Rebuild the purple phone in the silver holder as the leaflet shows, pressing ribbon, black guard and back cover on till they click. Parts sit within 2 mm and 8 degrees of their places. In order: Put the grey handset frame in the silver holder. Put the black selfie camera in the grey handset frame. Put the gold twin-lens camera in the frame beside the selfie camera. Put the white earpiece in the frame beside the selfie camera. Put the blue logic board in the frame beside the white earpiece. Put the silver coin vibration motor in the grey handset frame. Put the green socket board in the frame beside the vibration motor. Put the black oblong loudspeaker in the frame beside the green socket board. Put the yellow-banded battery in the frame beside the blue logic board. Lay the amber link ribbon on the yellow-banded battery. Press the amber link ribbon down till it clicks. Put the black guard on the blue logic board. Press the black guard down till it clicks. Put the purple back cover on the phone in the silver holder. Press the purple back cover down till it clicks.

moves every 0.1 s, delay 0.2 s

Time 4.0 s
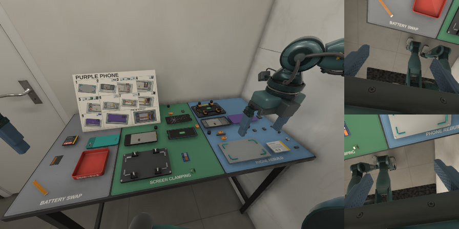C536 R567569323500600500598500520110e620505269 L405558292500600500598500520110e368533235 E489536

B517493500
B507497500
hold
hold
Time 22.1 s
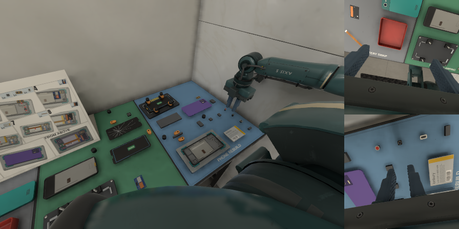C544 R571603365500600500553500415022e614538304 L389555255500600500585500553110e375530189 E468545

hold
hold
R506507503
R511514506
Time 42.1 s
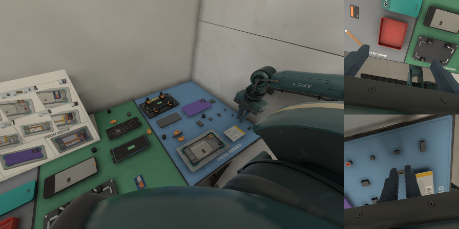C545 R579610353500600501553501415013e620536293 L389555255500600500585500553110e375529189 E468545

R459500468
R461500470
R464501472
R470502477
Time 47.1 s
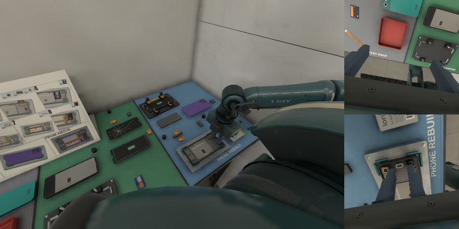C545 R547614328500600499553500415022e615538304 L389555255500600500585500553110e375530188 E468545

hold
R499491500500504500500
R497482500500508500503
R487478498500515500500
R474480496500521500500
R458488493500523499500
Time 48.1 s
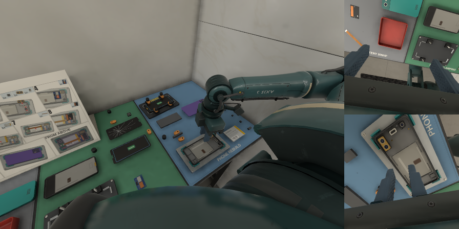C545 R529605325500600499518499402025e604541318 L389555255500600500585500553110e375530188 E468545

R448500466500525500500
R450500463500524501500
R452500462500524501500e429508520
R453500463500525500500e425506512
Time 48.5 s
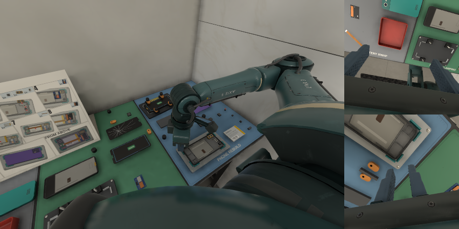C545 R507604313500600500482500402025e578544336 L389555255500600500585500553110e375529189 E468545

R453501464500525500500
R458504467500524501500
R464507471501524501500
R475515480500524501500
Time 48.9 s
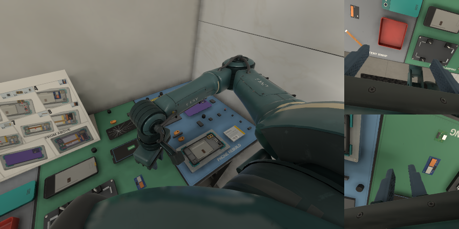C545 R486605297500600500449500414025e546548342 L389555255500600500585500553110e375530189 E468545

R484521488500523501500
R492520495500519500500
R496514498500514500500
R498507499
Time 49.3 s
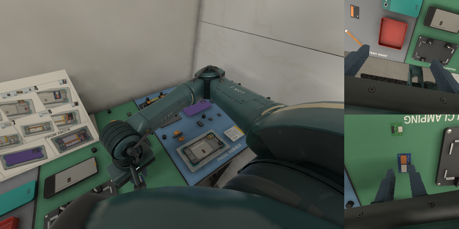C545 R475610288500600500423500437025e530554339 L389555255500600500585500553110e375529189 E468545

R500502500500502500500
hold
hold
R501505502
R501511504
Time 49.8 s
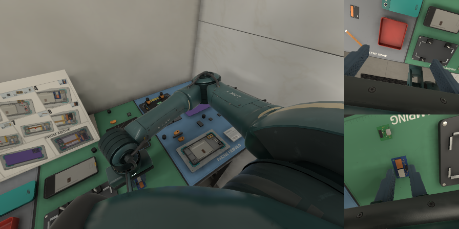C545 R473614287500600500415500447025e529557338 L389555255500600500585500553110e375530189 E468545

R501513504
R500510501
R500506500
hold
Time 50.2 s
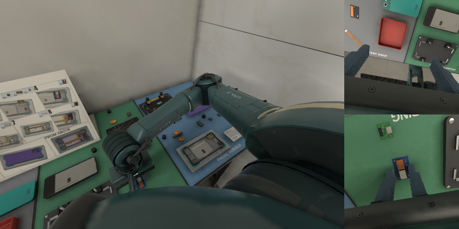C545 R474618288501600500415501447025e530559337 L389555255500600500585500553110e375530189 E468545

hold
R500500500500500500484
hold
hold
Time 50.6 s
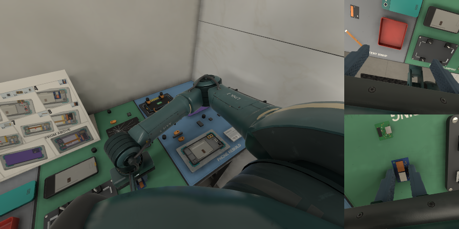C545 R474619288500600500415500447025e530560337 L389555255500600500585500553110e375530189 E468545

hold
hold
hold
R500500500500500500497
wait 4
R500491500
R501480500
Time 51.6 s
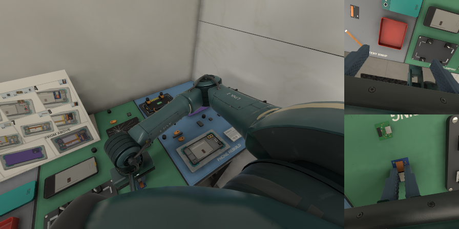C545 R474619288500600500415500447011e530560337 L389555255500600500585500553110e375530189 E468545

R503470503
R510466507
R525475518e533480510
R539487529
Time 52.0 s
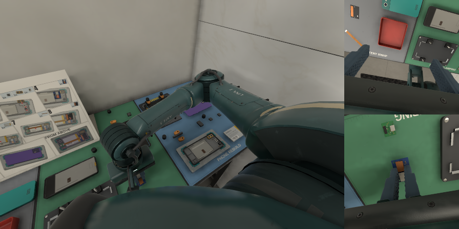C545 R475610289500600500415500447011e531556338 L389555255500600500585500553110e375530189 E468545

R547495535
R550498536
R551500535499500500500
R550501535
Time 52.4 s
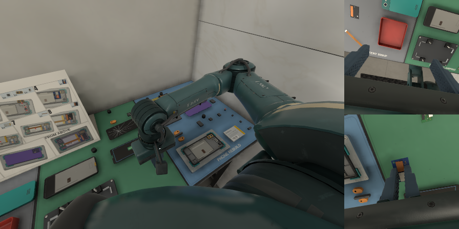C545 R491604301500600500415500447011e551549341 L389555255500600500585500553110e375530188 E468545

R551500534
R552500532
R554500525
R556501519
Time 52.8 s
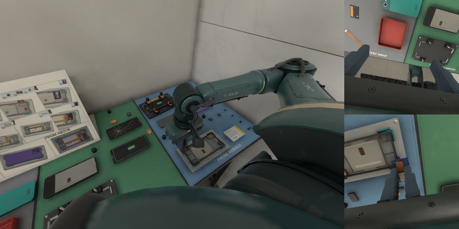C545 R513604316500600500415499447011e584546333 L389555255500600500585500553110e375530188 E468545

R553502511
R546505504
R533512502
R522519503
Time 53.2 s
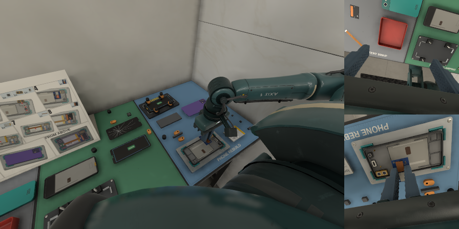C545 R538605323500600500415500447011e611539309 L389555255500600500585500553110e375530189 E468545

R512518503
R506514502
R502507501
hold
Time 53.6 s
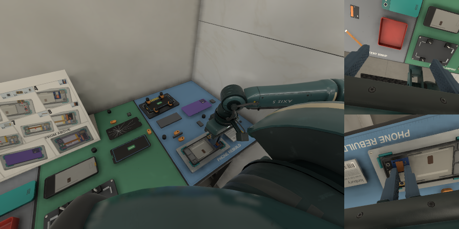C545 R545612325500600500415500447011e614538304 L389555255500600500585500553110e375530188 E468545

R500500500
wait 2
R499502501
R499504501
R499505500
R500504500
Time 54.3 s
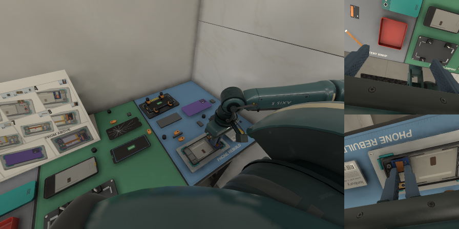C545 R545613325500600500415500447011e614538305 L389555255500600500585500553110e375530189 E468545

hold
hold
hold
hold
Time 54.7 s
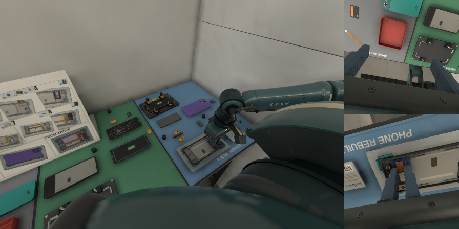C545 R545615325500600500415500447011e614538305 L389555255500600500585500553110e375530189 E468545

R500499500
hold
R500500500
R500501500
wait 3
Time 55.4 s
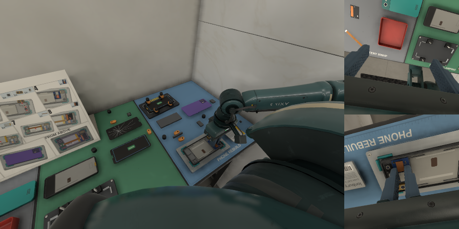C545 R545615325500600500415500447011e614538305 L389555255500600500585500553110e375530189 E468545

R500499499
hold
hold
R500501500
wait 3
R500500500500500501508
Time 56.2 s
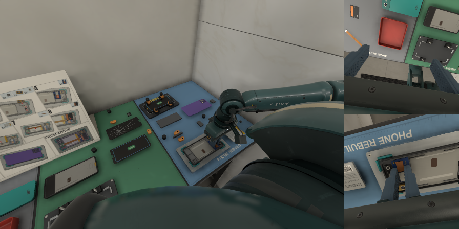C545 R545615325500600500415500447011e614538305 L389555255500600500585500553110e375530189 E468545

hold
hold
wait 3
R501492503500497500500
R504486508500492500504
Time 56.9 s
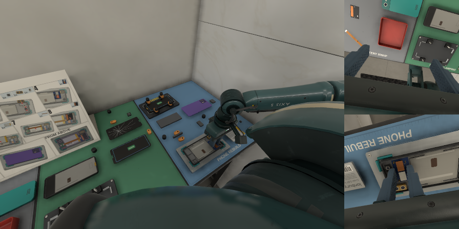C545 R545615325499600500415500447019e614538305 L389555255500600500585500553110e375530189 E468545

R510488520500485500500
R516494532500479500500
R520498541500476500500
R522500545500476500500
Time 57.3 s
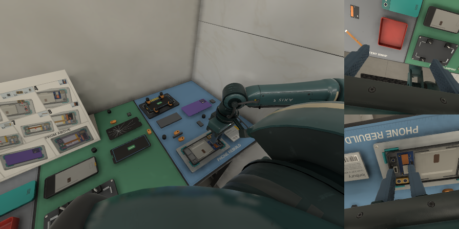C544 R547611329500600500422500437023e615537303 L389555255500600500585500553110e375530189 E468545

R522500547500476500500
R523500547500475500500
R523500547500475500500
R523501545500476499500
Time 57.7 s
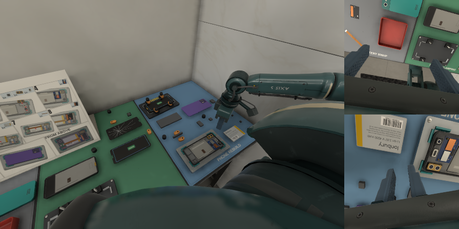C545 R556610347499600500448499415023e615537304 L389555255500600500585500553110e375530189 E468545

R522501544501475499500
R520501541501475500500
R517502535501475500500
R514504528501476500500
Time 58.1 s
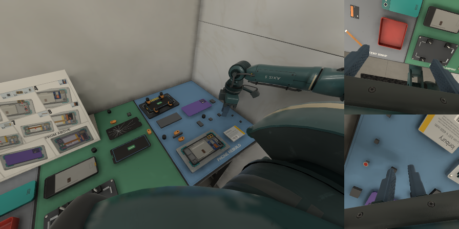C545 R566611366500600499481499402023e611539309 L389555255500600500585500553110e375530188 E468545

R509507519500481500500
R505508511500486500500
R503505505500492499500
R501502501
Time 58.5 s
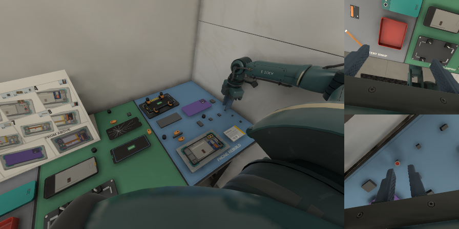C545 R571612379500600499514499401023e607542315 L389555255500600500585500553110e375530188 E468545

hold
hold
R501502500500495500500
R502505500500491500500
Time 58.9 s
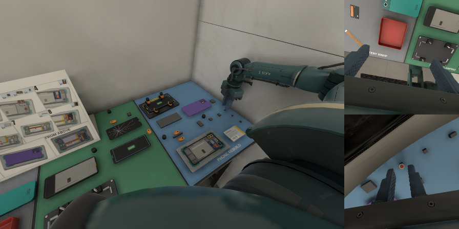C545 R572614380501600499521499402023e606542316 L389555255500600500585500553110e375530189 E468545

R503506499500489500500
R503506499500489500500
R502506500500493501500
R500506500
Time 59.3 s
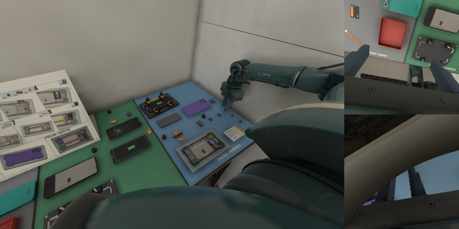C545 R573616380501600499534499406023e606542315 L389555255500600500585500553110e375530189 E468545

R500504500
hold
hold
hold
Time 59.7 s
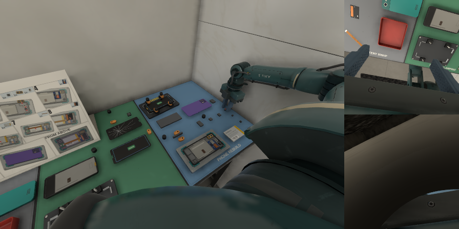C545 R573618380500600499537499407023e606543315 L389555255500600500585500553110e375530189 E468545

R499500500500500500484
hold
hold
hold
hold
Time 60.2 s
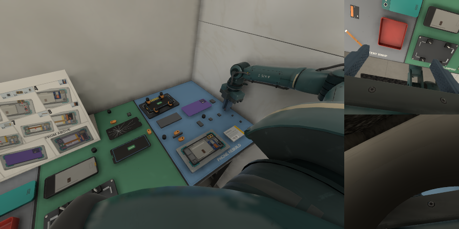C545 R573618380500600499537499407010e606543316 L389555255500600500585500553110e375530189 E468545

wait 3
R500491500
R498482498500501500500
R489479490500503499500
R478481481500504499500
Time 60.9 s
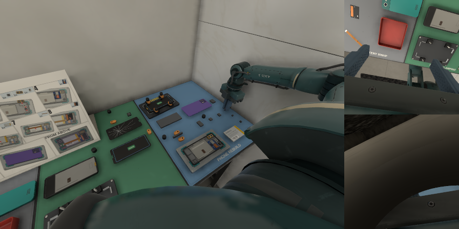C545 R573616380500600499537499407009e606542315 L389555255500600500585500553110e375530188 E468545

R469485474500505500500
R465489469500505500500
R463491467500504500500
R464491468500504500500
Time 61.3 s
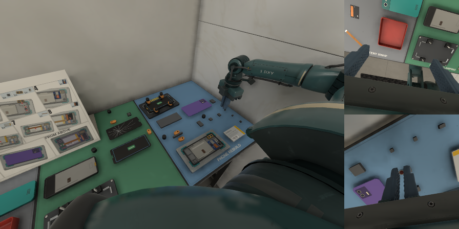C545 R565608373500600500532500405009e608541313 L389555255500600500585500553110e375530189 E468545

R468492472500505501500
R472494476499505501500
R478495482499504500500
R484496487500502500500
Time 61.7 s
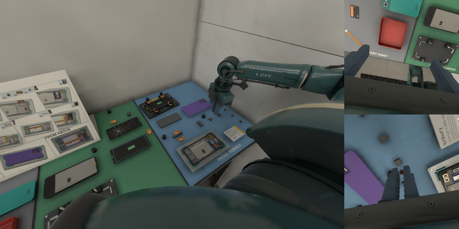C545 R549604358500600500525500403009e608541314 L389555255500600500585500553110e375530189 E468545

R492498493
R497499497
hold
hold
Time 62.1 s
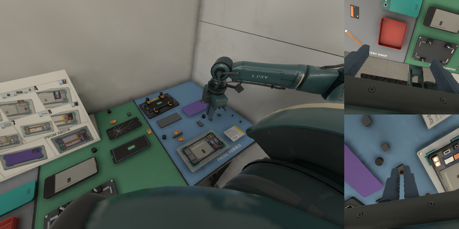C545 R543603353500600500522500403009e607541315 L389555255500600500585500553110e375530189 E468545

hold
B496504500
B491511500
B485518500
B479524500
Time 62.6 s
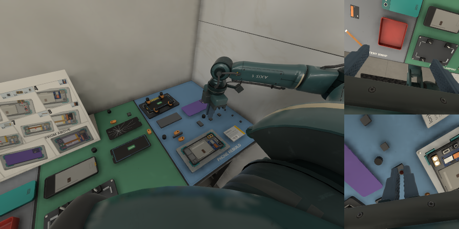C545 R543603353500600500522500403009e607541314 L389555255500600500585500553110e375529188 E468545

B475529500
B472533499
B471534499
R500500500 B472533500
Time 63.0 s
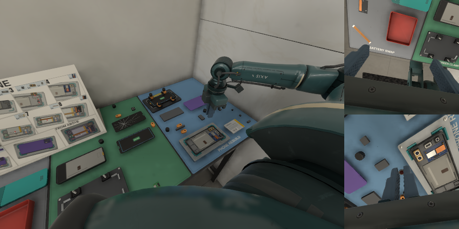C545 R543603353500600500522500403009e606541312 L389555255500600500585500553110e374530186 E468545

B474531500
B477527500
B482521500
B488514500
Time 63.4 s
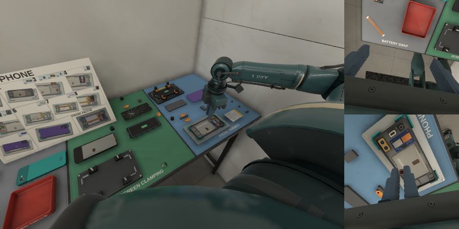C544 R543603353500600500522500403009e607541315 L389555255500600500585500553110e375530189 E468545

B494506500
hold
hold
hold
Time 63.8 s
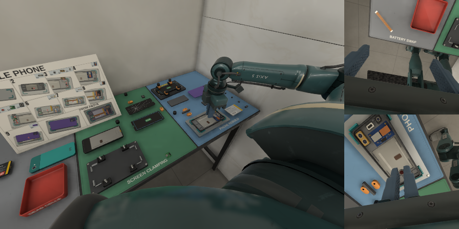C544 R543603353500600500522500403009e607541315 L389555255500600500585500553110e375530189 E468545

hold
hold
hold
R495507494
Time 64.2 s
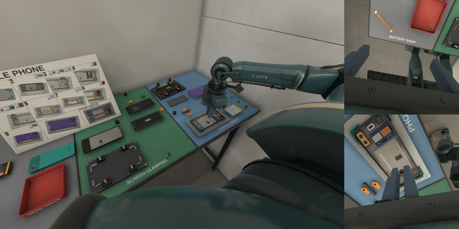C545 R543603353500600500522500403009e607541315 L389555255500600500585500553110e375530189 E468545

R489514488
R485519484
R484520483
R488517486
